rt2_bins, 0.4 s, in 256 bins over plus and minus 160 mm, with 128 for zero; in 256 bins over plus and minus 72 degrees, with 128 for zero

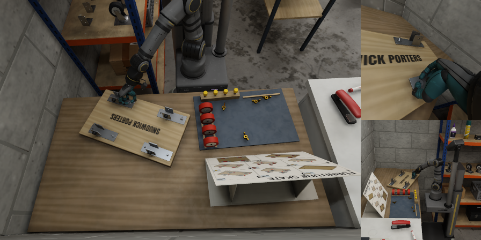R 326 -319 38, 26 8 -96, 29 -96 0, 4, tips 15 26 91, 15 49 91, 5 37 56. Base. Camera 842 -33 890, -44 -4 -90, 1 100 -5

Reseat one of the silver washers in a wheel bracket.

0 128 127 125 128 128 128 255 128 128 128 128 128 128 128 128 128 128 128 128
